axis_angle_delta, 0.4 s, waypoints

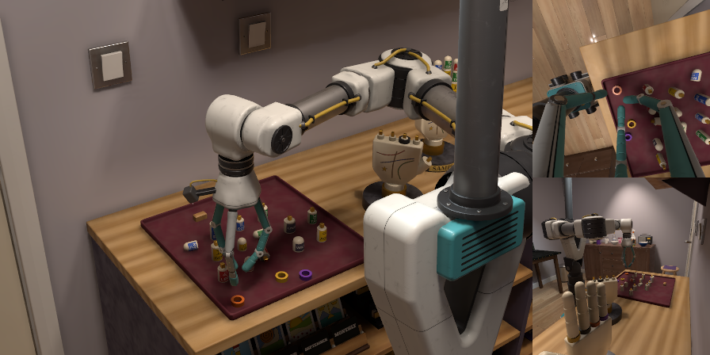R 444 66 79, 0 0 -100, 69 -72 -1, 28, tips 0 -38 200, 9 5 199, -10 6 200. Base. Camera -454 647 873, 71 -51 -49, -59 -81 -1

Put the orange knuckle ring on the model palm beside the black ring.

position: 0.0 0.0 -6.2; rotation: -0.96 0.28 -0.04 0.1; gripper: 2.7; thumb: 0.0 0.0 0.0; index: 0.0 0.0 0.0; middle: -0.1 0.0 0.0
base: 0.0 0.0 0.0
